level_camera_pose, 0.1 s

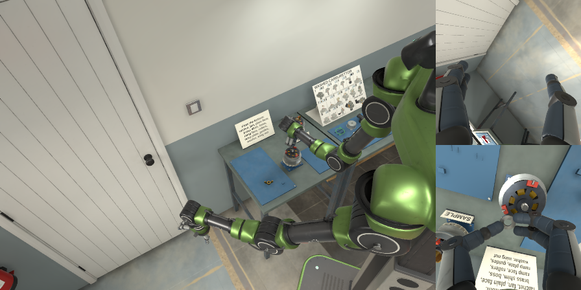R 281 1208 1137, 3 100 4, -68 5 -73, 14, tips 0 -16 129, 12 15 131, -12 15 131. L -296 1166 578, -43 88 20, 79 48 -38, 126, tips 0 75 145, 12 -74 147, -12 -74 147. Base. Camera 2184, -11 71 70, 99 15 0
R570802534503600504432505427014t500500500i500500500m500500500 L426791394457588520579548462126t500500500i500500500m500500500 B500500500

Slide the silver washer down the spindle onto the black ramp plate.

R567802534503600503432504427000t500504498i500496498m500497498
